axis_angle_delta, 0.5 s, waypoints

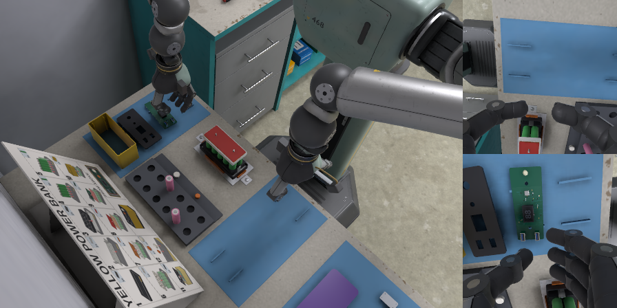R 451 -226 77, 1 0 -100, -100 7 -1, 15, tips 0 -17 145, 23 16 146, 0 16 146, -23 17 146. L 442 159 157, -1 0 -100, 100 -1 -1, 23, tips 0 21 129, 23 -103 129, 0 -19 131, -23 -102 130. Base. Camera 853 336 968, -40 -34 -85, -72 69 6

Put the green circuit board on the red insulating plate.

right position: 0.4 -1.8 -1.1; rotation: 0.00 0.12 -0.99 0.8; gripper: 3.6; thumb: 0.0 -1.1 0.0; index: 0.0 1.0 0.0; middle: 0.0 1.0 0.0; ring: 0.0 0.9 0.0
left position: 0.0 0.1 0.0; gripper: 2.2; thumb: 0.0 0.0 0.0; index: 0.0 0.0 0.0; middle: 0.0 0.0 -0.1; ring: 0.0 -0.1 -0.1
base: 0.0 0.0 0.0
